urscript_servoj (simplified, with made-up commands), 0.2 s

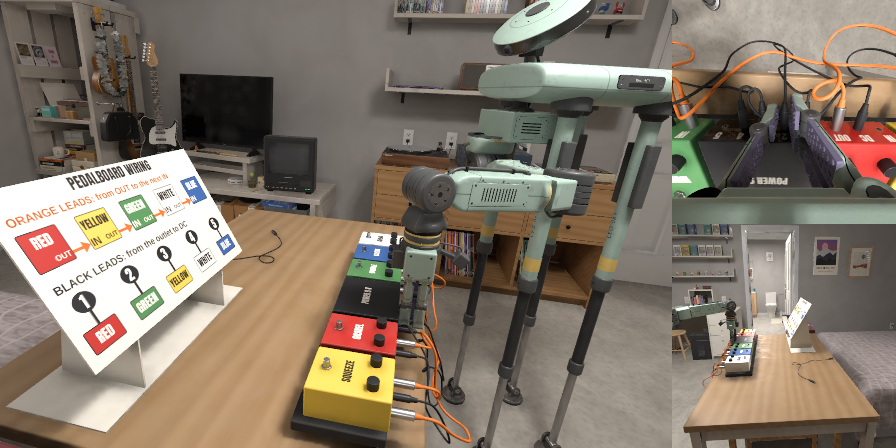R joints -95 94 87 80 -94 -94 30, 565 487 826, 0 0 -100, 25 97 0, 15. Torso joints 599. Base. Camera 773 1084 1216, -9 -94 -33, -100 8 5
servoj([-1.6667, 1.6436, 1.5153, 1.4016, -1.6367, -1.6385, 0.5169])
rq_move(224)
set_torso([0.599])
set_base([0.000, 0.000, 0.0000])

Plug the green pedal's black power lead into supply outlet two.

servoj([-1.6694, 1.6679, 1.4853, 1.3936, -1.6544, -1.6707, 0.5229])
set_base([0.000, 0.000, -0.0002])
